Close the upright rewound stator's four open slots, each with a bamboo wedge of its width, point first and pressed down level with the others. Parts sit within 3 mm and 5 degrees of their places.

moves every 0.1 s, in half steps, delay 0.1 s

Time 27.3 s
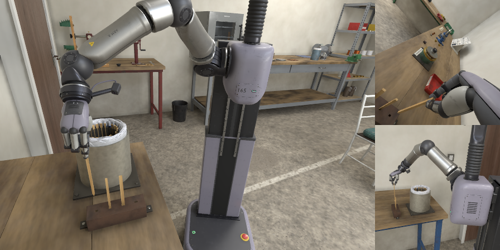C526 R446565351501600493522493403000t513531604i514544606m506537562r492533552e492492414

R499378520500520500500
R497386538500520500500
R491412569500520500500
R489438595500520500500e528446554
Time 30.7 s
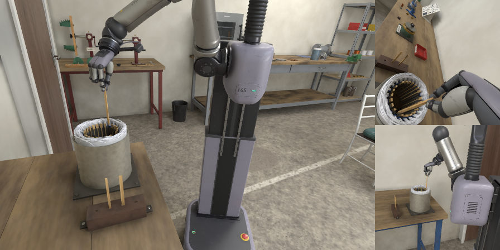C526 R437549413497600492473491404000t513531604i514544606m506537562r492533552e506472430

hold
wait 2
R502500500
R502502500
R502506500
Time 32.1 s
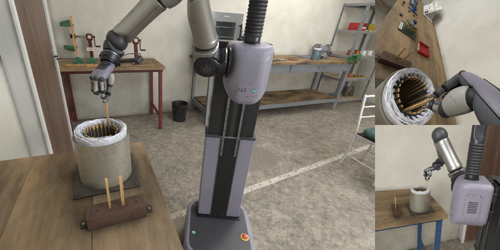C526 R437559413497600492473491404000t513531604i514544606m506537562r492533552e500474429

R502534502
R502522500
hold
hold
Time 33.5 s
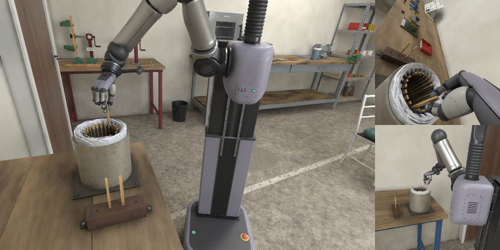C526 R437566413497600492473491404005t512526604i514549605m506537562r492533553e496476429

Rt500501500r500500502
R502494500
R502472500504500498500
R502450498508500497500
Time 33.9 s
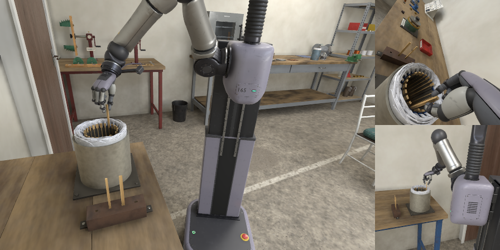C526 R437566413497600492473491404007t513526604i513553605m506537562r492534555e496476429

R501448488512500495500
R499462482514500495500
R497486482
R499504488
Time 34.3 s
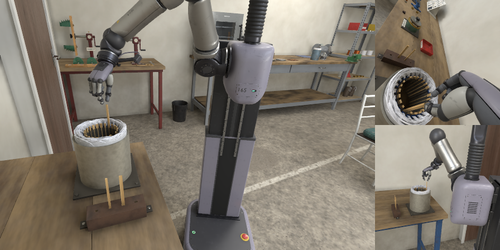C526 R437558411500600499473499404006t513526604i513553605m506537562r492534555e502475426

R502516494
R502522498
R502536500
R502552500
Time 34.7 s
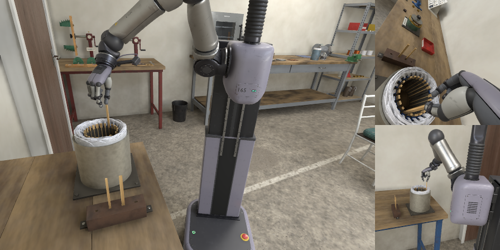C526 R436561410500600500473500404006t513526604i513553605m506537562r492534555e501476425

R502566500e462518501
R500576500e456522501
R500574498t501498501e458522499
R500566498
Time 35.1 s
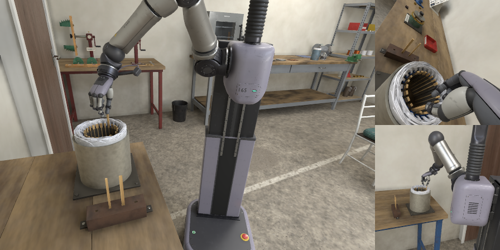C526 R437571410500600500473500404005t512527604i513553605m506537562r492534555e496479424

R500552498
R500540498t501498501
R500526498
Rt501498501
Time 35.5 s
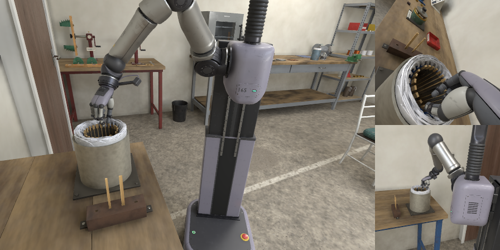C526 R436578410500600500473500404006t513527604i513553605m506537562r492534555e491482424

R502514498
Rt501497501
hold
R502510498t501493501i499503500
R502488498t501492501
R502464494500498500500t502491501
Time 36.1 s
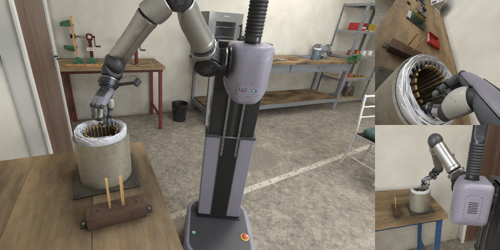C526 R436578410500600500473500404007t512526604i513554605m506537562r492534555e491482424

R510442473498490500500t501492501
R522434448496482500500t500498500i500501500
R532454419496474500500t499502500
R535478399496470500500t499504499
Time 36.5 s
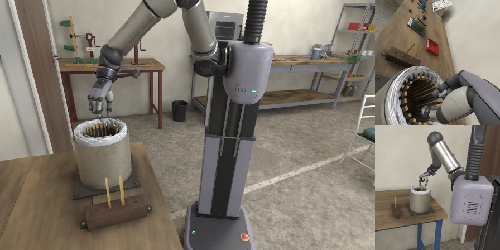C526 R438569404500600499480499402015t514519605i513556605m506537562r492534555e497479423

R536494387496470500500
R538498383496470500500
R542498385496470500500t500501500
R542498387496468500500
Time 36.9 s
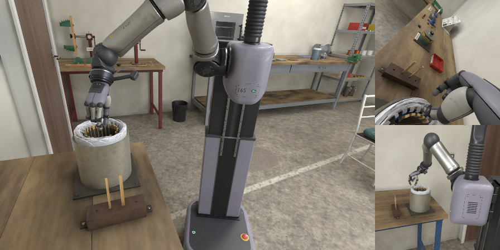C526 R445568384500600497498497400012t513522604i513556605m506537562r492534556e501481419

R540502387494468500500
R538512389494470500500
R535536399494470500500
R530558418496472500500
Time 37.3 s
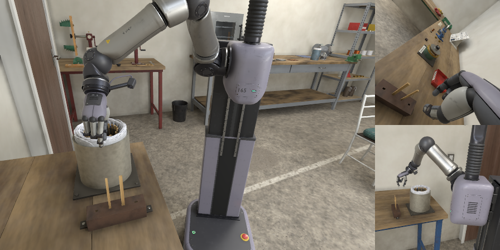C526 R451569364501600495518494402011t513523604i513556605m506537562r492534556e503487413

R518568447e468550474
R510564473498492500500e473540484
R506540494
R504518500
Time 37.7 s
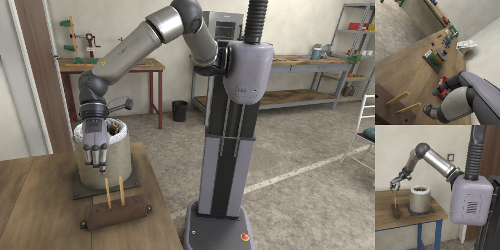C526 R454581354502600494528493404011t513523604i513556605m506537562r492534556e498495408

hold
R502498502
hold
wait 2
R502498504
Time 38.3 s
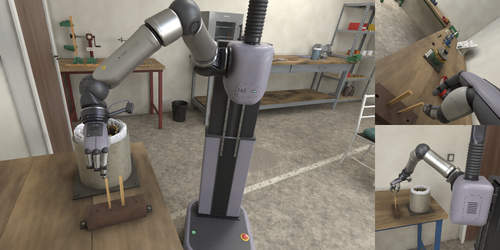C526 R455582354502600493528493404011t513523604i513556605m506537562r492534556e498497407

hold
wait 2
R502520502t500503500i500497500
R500542504t500504500i500496500
R500544504i500496500
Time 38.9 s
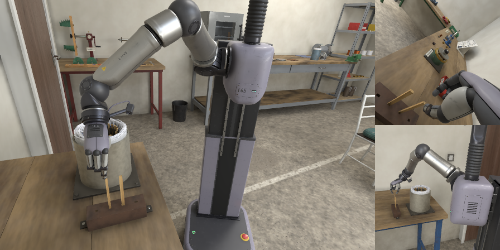C526 R455584355502600493528493404009t513524604i513555605m506537562r492534556e497497407

R500530502t500504500i501496500
R502514500i501496500
R504504502500498500500t500504500i501496500
Rt499504500i500496500
